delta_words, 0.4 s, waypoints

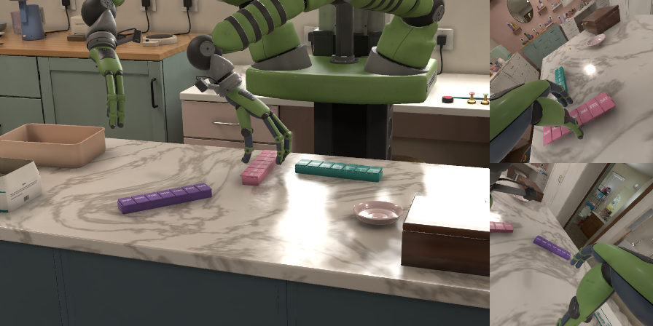R -300 407 1577, -4 99 -12, 27 -11 -96, 118, tips 15 -28 141, 23 110 144, 6 110 144. L 1 505 1576, 0 100 0, -95 0 31, 62, tips 19 -27 147, 23 -104 144, 6 -105 143. Camera 540, -1 31 95, 100 3 0

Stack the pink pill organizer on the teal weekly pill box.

R right 0 L down 13 tipaway 0 open 1t500500500i500500500m500500500
